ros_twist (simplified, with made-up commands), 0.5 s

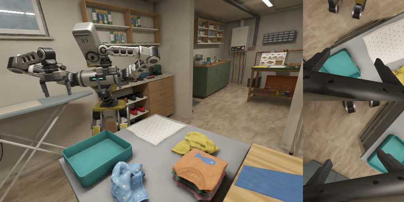R 378 -142 293, 0 0 -100, 0 100 0, 110. L 318 126 292, 0 0 -100, 0 100 0, 110. Base. Camera 1153 330 460, -95 4 -31, 7 99 -7

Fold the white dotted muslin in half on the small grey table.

right_twist: {linear: {x: -0.001, y: 0.000, z: 0.000}, angular: {x: 0.00, y: 0.00, z: 0.00}}
right_gripper: {position: 0.110}
left_twist: {linear: {x: 0.000, y: 0.000, z: 0.000}, angular: {x: 0.00, y: 0.00, z: 0.00}}
left_gripper: {position: 0.110}
cmd_vel: {linear: {x: 0.046, y: 0.005}, angular: {z: 0.426}}
